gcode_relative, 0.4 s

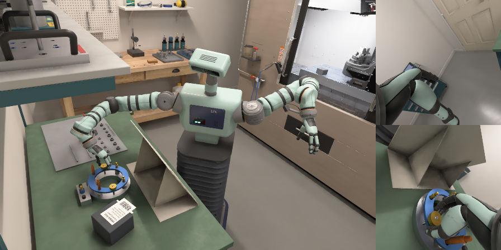R 452 -429 77, 1 1 -100, 24 97 1, 36, tips 12 15 104, 20 64 105, 5 63 105. L 330 448 304, 0 0 -100, -91 -42 0, 81, tips 13 10 103, 18 -89 104, 3 -90 105. Base. Camera 1303 158 882, -85 -18 -50, -24 97 5

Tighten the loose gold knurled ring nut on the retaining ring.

T1 G91 G1 X0.3 Y0.6 Z0.4 A-0.1 B-0.1 C3.4 S36.1
T2 G91 G1 X-0.4 Y0.5 Z-0.1
